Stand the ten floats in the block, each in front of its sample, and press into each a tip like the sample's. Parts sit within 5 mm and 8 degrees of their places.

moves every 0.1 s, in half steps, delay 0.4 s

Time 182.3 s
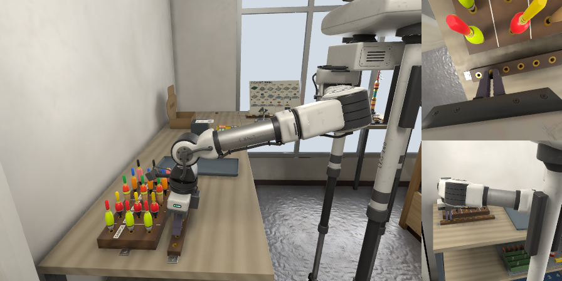C519 R476607381483599500506501600007e574528383

R491418527
R487416549
R482428570
R477450585
R475470595
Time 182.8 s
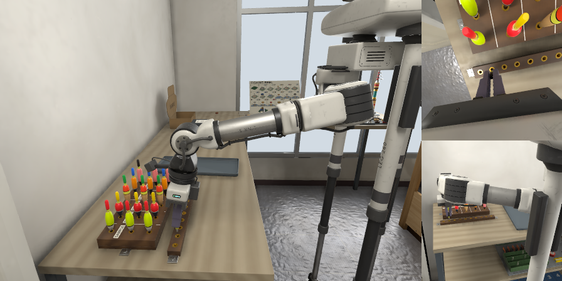C519 R476596382483599500506501600007e575521384

R475484599
R475490599
R475492599
R475492597
R475492597
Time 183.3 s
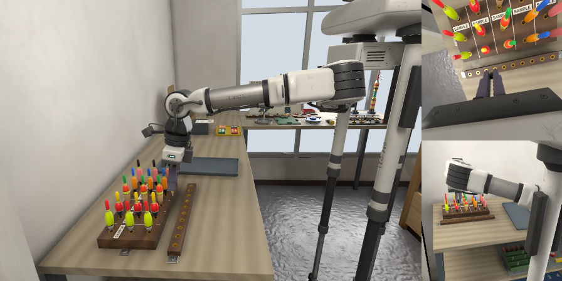C519 R471582402483599500506501600007e568513388

R475492595
R479494586
R482496568
R488500547
R494506525
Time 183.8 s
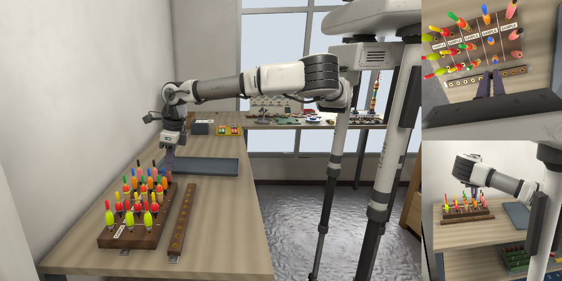C519 R465580427483599500506501600007e557510396

R496508511
R500508502
R500504500
hold
hold
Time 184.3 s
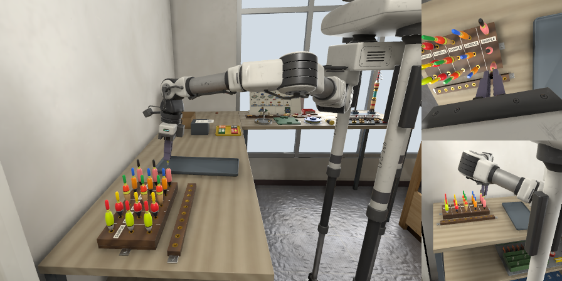C519 R462580441483599500506501600007e551510401

hold
hold
hold
hold
R500504500
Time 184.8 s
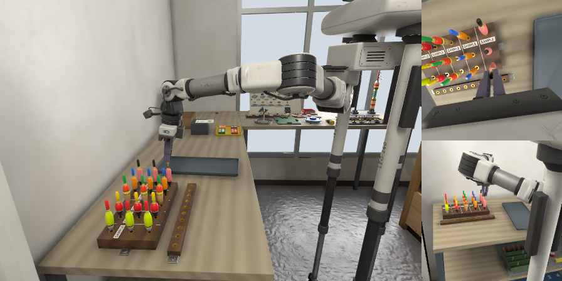C519 R461581441483599500506501600007e551510401

R500510500
R500514500
R500516500
R500516500
R500518500e496516497
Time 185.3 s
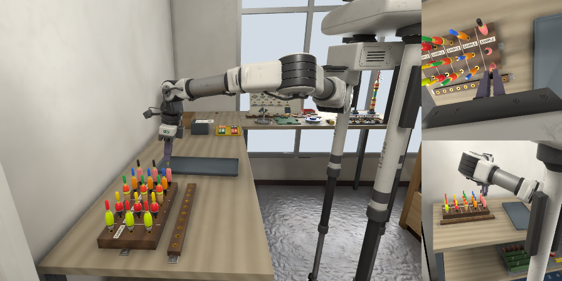C519 R461581441483599500506501600007e551510401

R500522500
R500526498
R500520498
hold
hold
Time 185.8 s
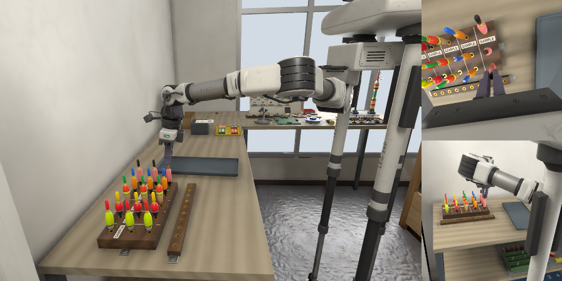C519 R461585441483599500506501600007e550514400

R500510498500500498510
R500502498500500498513
R500500498
R500500500
hold
R500498500
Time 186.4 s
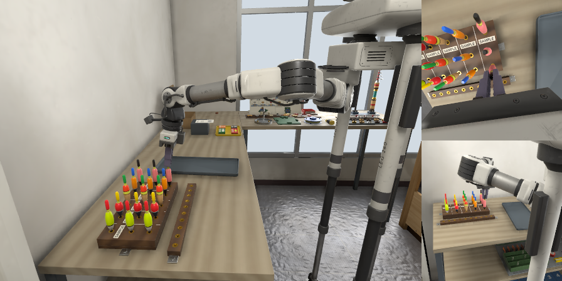C519 R462586441483598500506501600007e551514400

R500492500
R500480498
R501460494
R504442487500500502540
R509430473499500504540
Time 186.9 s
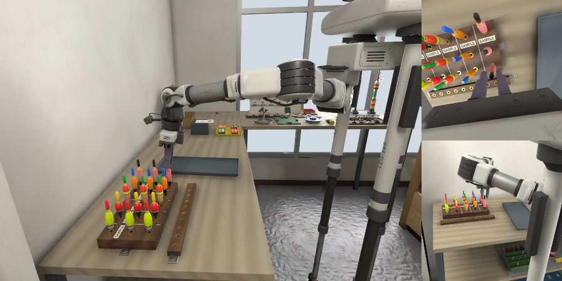C519 R461586441483599500506501600020e551514400

R515426460501500508540
R519422451500500510540
R520420447502500513540e558484468
R520418445502500514540e557500465
R520422445502500514534e556498469
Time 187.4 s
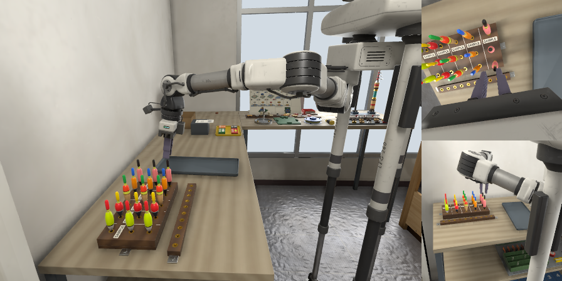C519 R463573437481598500506501600020e556507398

R517428448500500512500e548488480
R514436458501500508500
R509458471
R505478485500500502500
hold
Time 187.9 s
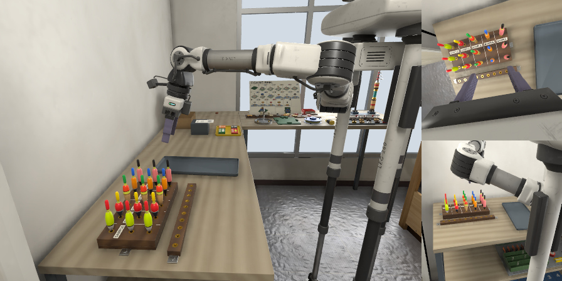C519 R467555424471596501505501600074e568504391

R500498498
hold
R500500500
hold
hold
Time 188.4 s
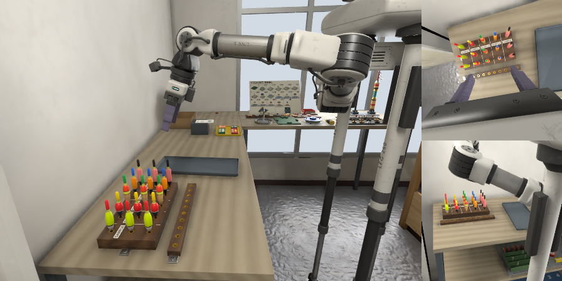C519 R469545418467594501505501600079e574502390

hold
hold
hold
hold
hold
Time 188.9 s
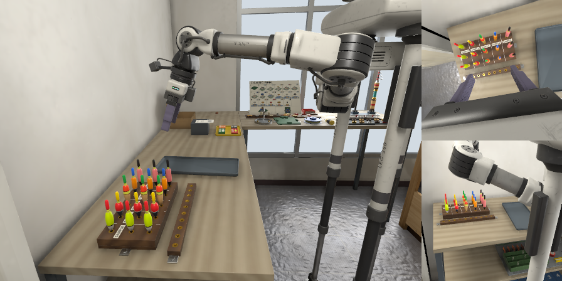C519 R469545418467594501505501600079e574502390

hold
hold
hold
hold
hold
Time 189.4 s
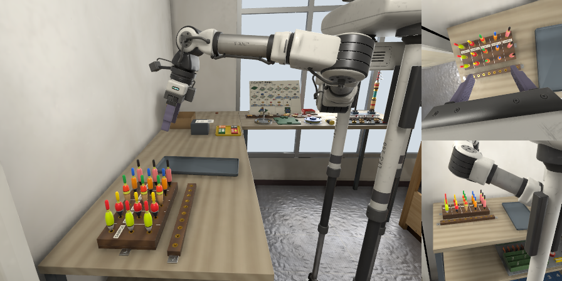C519 R469545418467594501505501600079e574502390

done
